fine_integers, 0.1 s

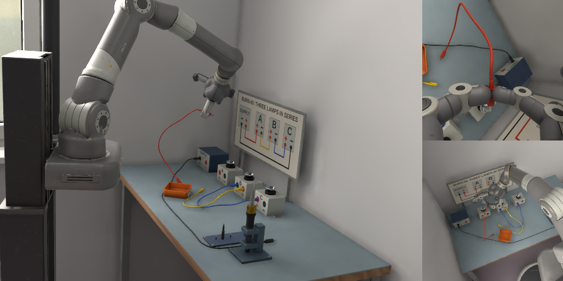R 478 452 1107, -20 56 -81, 35 81 47, 1, tips 0 -15 158, 30 99 175, 0 9 161, -30 96 175. Camera 204 -1486 1487, 15 96 -24, 99 -14 7
47756,45237,110740,-4133,-27041,-7854,72,0,-1455,15849,3034,9873,17502,0,948,16114,-3034,9573,17547

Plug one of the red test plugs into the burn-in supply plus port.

46660,46456,105798,-2678,-27290,-8546,0,0,439,14526,3034,9841,17517,0,-2025,13864,-3034,9541,17561
